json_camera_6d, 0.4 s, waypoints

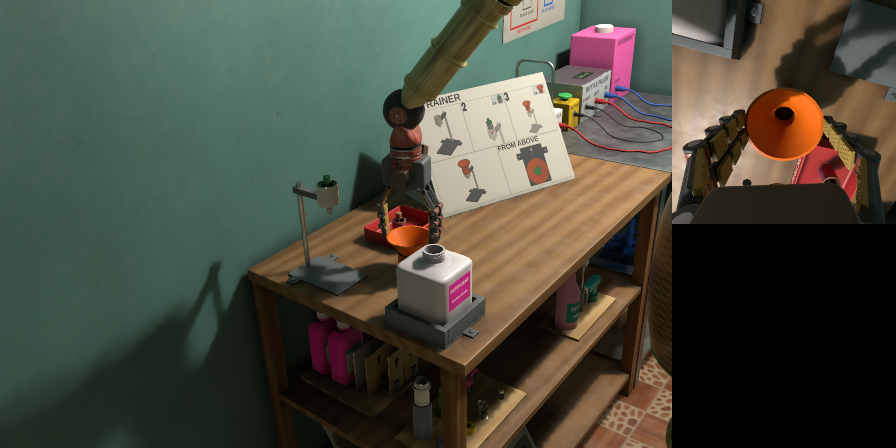R 158 24 1446, 9 89 44, -89 -12 43, 97. Base. Camera 761, -9 -89 -45
{"arm": {"position": [0.158, 0.024, 1.446], "rotation": [-0.440, 0.433, -0.786, -0.893, -0.124, 0.432], "gripper": 0.097}, "base": [0.000, 0.000, 0.000]}

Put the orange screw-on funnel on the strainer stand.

{"arm": {"position": [0.138, -0.085, 1.391], "rotation": [-0.026, 0.442, -0.897, -0.992, 0.099, 0.078], "gripper": 0.090}, "base": [0.000, 0.000, 0.000]}
